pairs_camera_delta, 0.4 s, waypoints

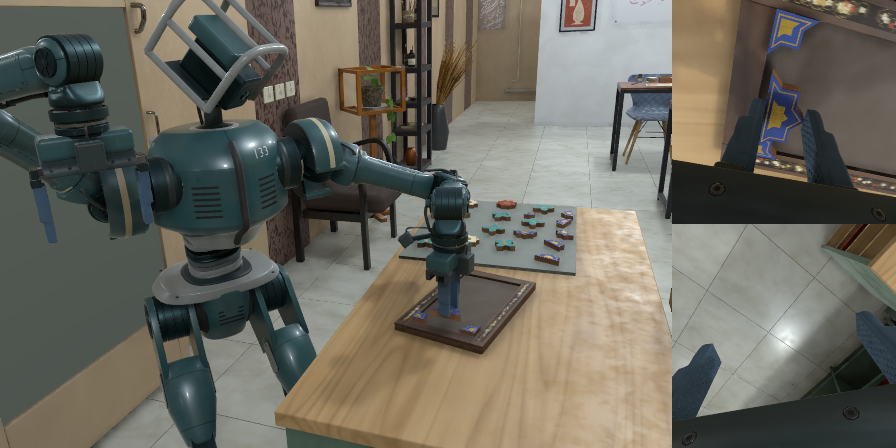R -312 -2 765, 5 94 32, 87 -20 46, 110. L 221 160 1127, 6 95 32, 56 -29 78, 31. Base. Camera 1384, -5 -94 -32

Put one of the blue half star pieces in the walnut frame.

R: position x=+0 y=+0 z=+0 | L: position x=-6 y=+3 z=-2 rotation rx=+0.1 ry=+1.4 rz=+0.5 grip=-29 | base forward=+0 left=+0 turn_left=+0.0
